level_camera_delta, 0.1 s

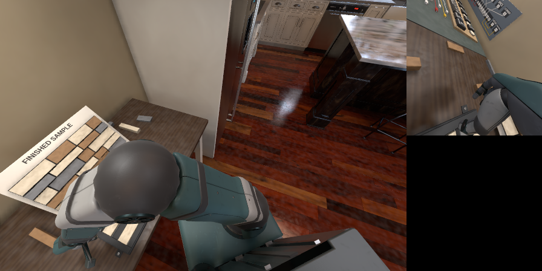R -427 662 26, -4 99 13, -96 0 -29, 35, tips 15 13 124, 15 81 126, 7 43 74. Base. Camera 1573, 0 80 60, 100 0 0

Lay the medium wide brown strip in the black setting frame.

R467501453505484502499t500500500i500500500m500500500
